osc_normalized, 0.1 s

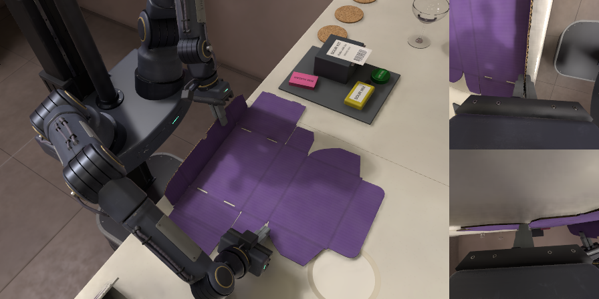R 613 -134 18, 0 86 -50, -100 0 0, 0. L 344 85 53, 32 -9 -94, -95 -4 -31, 3. Base. Camera 862 -508 940, -40 46 -79, 82 56 -10

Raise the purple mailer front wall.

[0.000, 0.000, 0.000, 0.000, 0.000, 0.000, 1.00, 0.000, 0.000, 0.000, 0.000, 0.000, 0.000, 0.46, 0.000, 0.000, 0.000]
